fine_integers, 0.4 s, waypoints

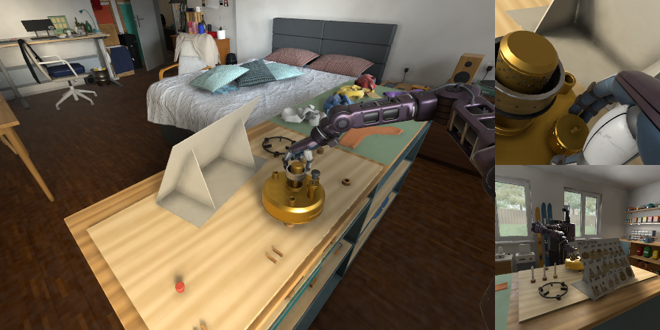R 421 -436 114, 1 17 -99, 100 -9 0, 41, tips 12 13 104, 20 66 105, 5 66 105, -8 34 54, -18 33 48. Base. Camera 418 204 573, 20 -79 -58, -97 -24 -1
42129,-43606,11390,-22237,-20396,-1897,4088,1239,1266,10441,1977,6617,10529,535,6610,10542,-808,3402,5378,-1825,3333,4769,0,0,0

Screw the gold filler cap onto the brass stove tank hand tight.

42196,-43571,11372,-15084,-25769,-1277,4031,1240,1252,10440,1979,6516,10529,530,6674,10543,-810,3409,5414,-1825,3333,4869,10,-1,-2
